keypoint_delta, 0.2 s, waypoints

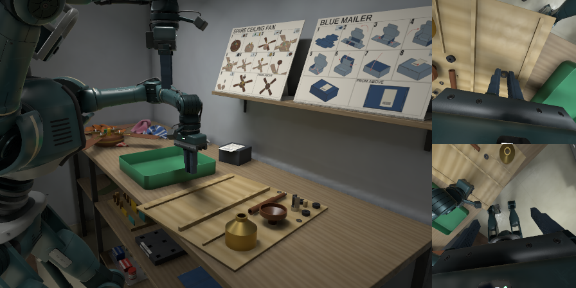R -118 53 764, 0 100 0, 10 0 -99, 110. L -78 343 942, 2 100 0, -69 1 72, 16. Base. Camera 477, 0 26 96, 100 -1 0

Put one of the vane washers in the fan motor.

R500500500500501499500501499 L461500551506500485491500516 B500500500
